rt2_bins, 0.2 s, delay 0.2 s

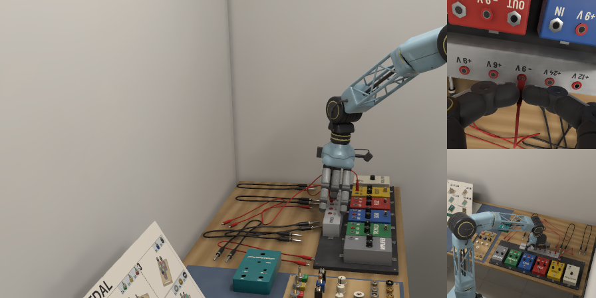R 643 -149 86, 12 1 -99, -25 97 -2, 2, tips 0 -14 159, 30 94 176, 0 11 160, -30 95 176. Base. Camera 241 1500 722, 41 -87 -27, -91 -41 -5

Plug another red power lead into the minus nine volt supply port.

0 128 128 128 128 128 128 254 128 129 127 128 128 128 128 126 126 128 128 128 128 128 128
